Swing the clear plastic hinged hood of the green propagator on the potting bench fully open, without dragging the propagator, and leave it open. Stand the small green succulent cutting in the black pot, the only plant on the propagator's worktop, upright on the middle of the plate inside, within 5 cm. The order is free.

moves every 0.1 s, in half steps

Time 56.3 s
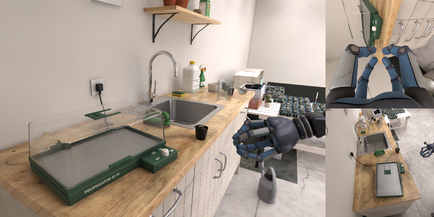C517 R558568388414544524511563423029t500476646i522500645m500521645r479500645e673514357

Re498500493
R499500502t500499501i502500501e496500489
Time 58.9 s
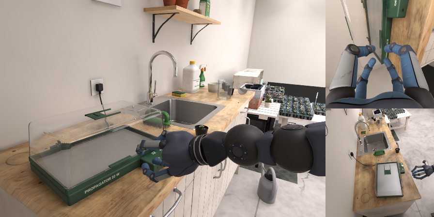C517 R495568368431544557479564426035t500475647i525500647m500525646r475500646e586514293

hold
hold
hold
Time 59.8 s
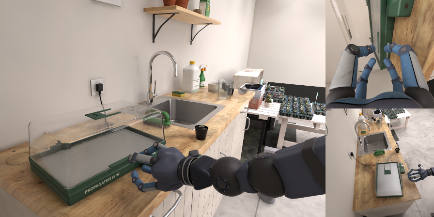C517 R487578373425527561470568433035t500475647i525500647m500525646r475500646e575521301

R463526527518500522500
R466516527515500519500
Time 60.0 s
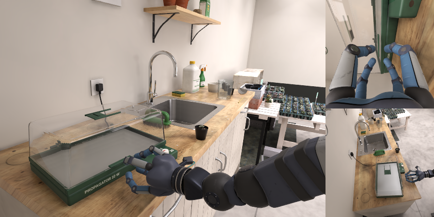C517 R483580377423516562464570438035t500475647i525500647m500525646r475500646e568523307

R470510522510500513500
R476506522505500506500
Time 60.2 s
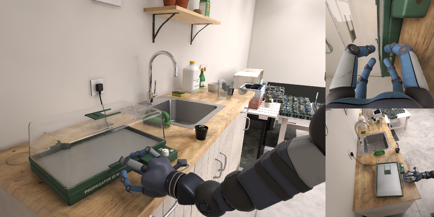C517 R480581379423510563461570440035t500475647i525500647m500525646r475500646e562525312

R481504515
R485500513
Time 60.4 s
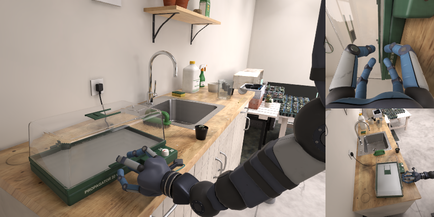C517 R477582381422508562460570441035t500475647i525500647m500525646r475500646e559525315

R488502509
R491500508
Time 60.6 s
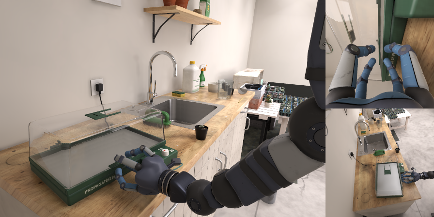C517 R475582382422508562460570441035t500475647i525500647m500525646r475500646e558525316

R494492505
R499482502498500499500
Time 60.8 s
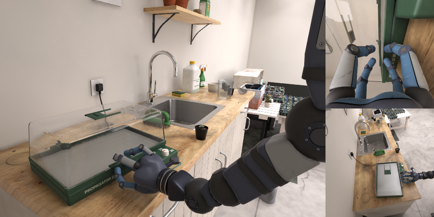C517 R475581383422508562460570441035t500475647i525500647m500525646r475500646e558525316

R500472500498500496500
R498464503496500495500
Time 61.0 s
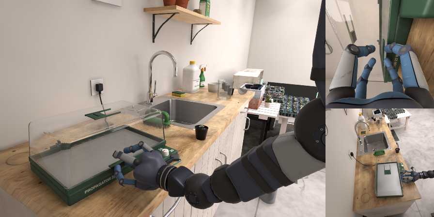C517 R475578383422510562461570441035t500475647i526501647m500526647r475500646e560525313

R494454505495500494500
R491446508495500494500
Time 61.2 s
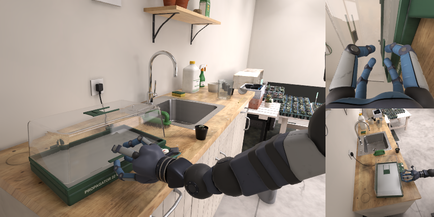C517 R474574383423513562463570439036t500475647i526501647m501526647r475500646e564525311

R486432512492500491500m499499500
R479420517490500490500
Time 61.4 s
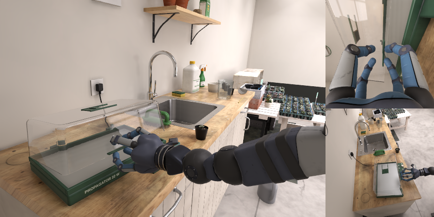C517 R473567384423518562465569437035t500475647i526501647m500526647r475500646e567524308

R470414522490500487500i500499500
R465416529490500487500i500499500m499499500
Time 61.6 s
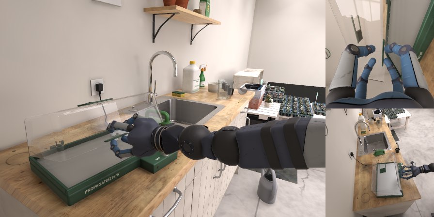C517 R472561385424522561468569435035t500475647i525500646m500526646r475500646e568523307

R459418534488500486500
R453424537488500486500
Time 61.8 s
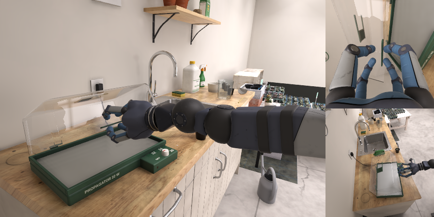C517 R468550388426531559473567431033t500475647i524499646m499524646r475500646e566524309

R447428542487500485500
R444434545487500485500i503502502m502502502
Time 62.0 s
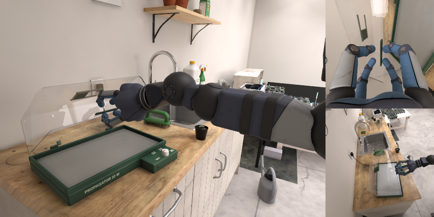C517 R463542392428539558477565428032t500475647i523497645m497522645r475500646e560525314

R439440552488500483500m503504503
R437450552486500482500i505504503m504505503
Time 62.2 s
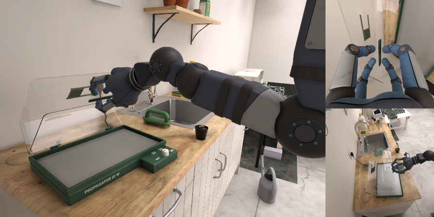C517 R458535397431546556481563425031t500475647i523498645m498521645r475500646e551525321

R434452552486500482500
R438454550485500483500i501501500
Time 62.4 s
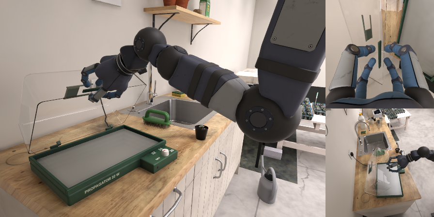C517 R451531402434553553485560421035t500475647i526501647m501526648r475500646e540524330

R437460552484500482500i499499499m500501500
R434466555485500481500
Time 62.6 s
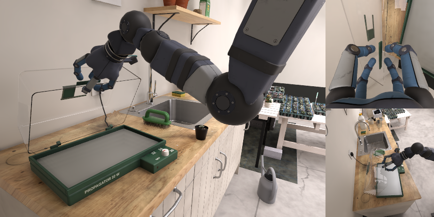C517 R444527408438560550489556418036t500475647i526501647m501527648r475500646e530519339

R431472556485500481500m499499499
R433480554483500479500
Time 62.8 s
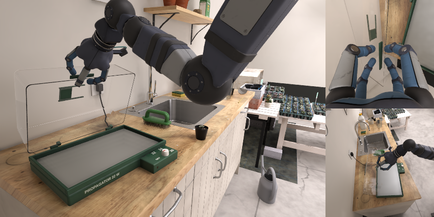C517 R437524413442567546492552415036t500475647i526500646m501527647r475500646e519513347

R435488554483500479500
R439492552486500482500
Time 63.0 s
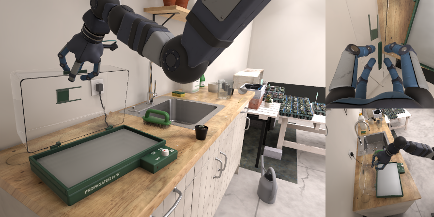C517 R431522418447573543495548413035t500475647i526500646m500526647r474499646e510504355

R447498545487500485500
R453502537488500486500
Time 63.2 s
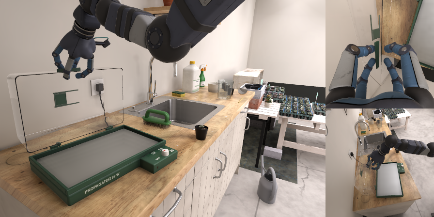C517 R424522424453579538499543410035t500474647i526500646m500526647r474500646e503494361

R461504533491500488500
R466506527492500491500t500498500i502500500m500502500r499500500
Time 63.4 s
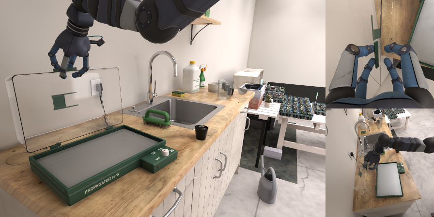C517 R419522428456583535501539408035t500474647i526500646m500526647r474500646e498485365

R476506522493500492500t500494500i505500500m500505500r495500500
R482504516495500494500t500490499i508500500m500508500r492500500
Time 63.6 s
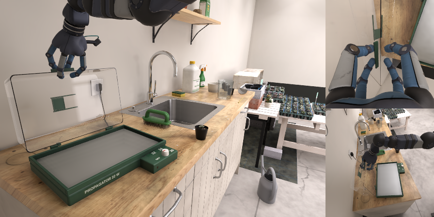C517 R417523430459585533502537407039t500472647i527500646m500527647r473500646e494477368

Rt500487499i511500500m500511500r489500500
R496502502t500489500i512500500m500512500r488500500
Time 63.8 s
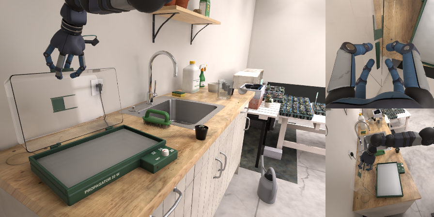C517 R416523431460586532503536407048t500467646i531500646m500531647r469500646e493472369

Rt500490500i512500500m500512500r488500500
Rt500491500i512500500m500512500r488500500
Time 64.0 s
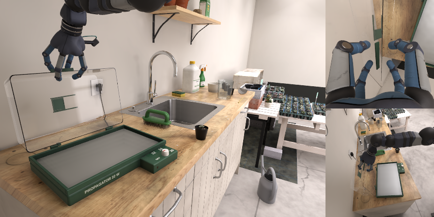C517 R415523431460586532503536407065t500458646i540500646m500540647r460500647e492472369

Rt500492500i509500500m500509500r490500500
Ri506500500r494500500
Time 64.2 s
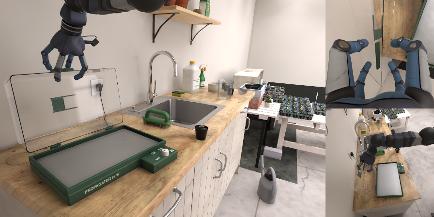C517 R415523431460586532503536407077t500453646i546500646m500546647r454500647e493472369

Rt500498500
R504494498
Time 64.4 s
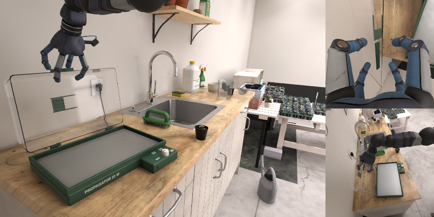C517 R415523431460586532503536407081t500451646i548500646m500548647r452500647e492472369

R512480494500502500500
R525468494
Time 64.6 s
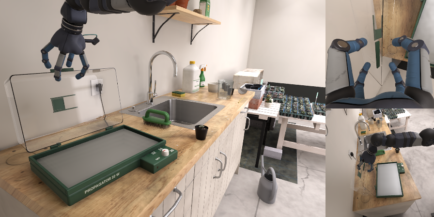C517 R417521431460586532502536407081t500451646i548500646m500548647r452500647e493474368

R544462496500504500500
R565464505498508499500
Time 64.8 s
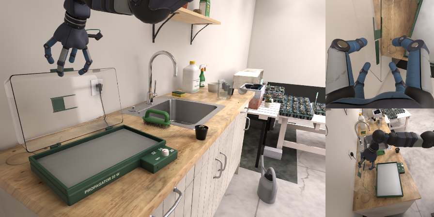C517 R421517430461586533501536407081t500451646i548500646m500548647r452500647e496479368

R583472517497512498500
R596484527496514495500
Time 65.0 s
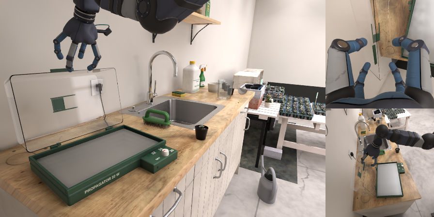C517 R429514432463586534497536407081t500451646i548500646m500548647r451500647e499483368

R601498530493516492500
R601508533492518491500
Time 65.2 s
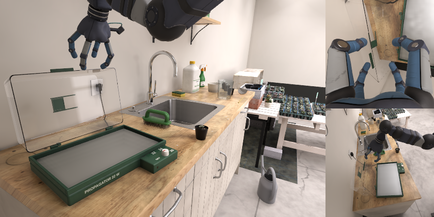C517 R438513434465587534494534406081t500451646i549500646m500548647r451500647e504487370

R601516533491518493500
R602522529489518491500
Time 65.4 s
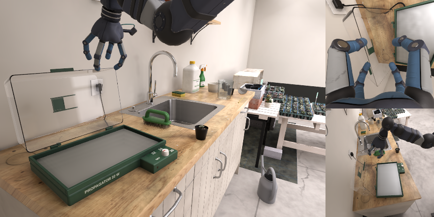C517 R451515438471590533487531406081t500451646i549500646m500548647r451500647e508489372

R600526527489518491500
R600530525489518491500
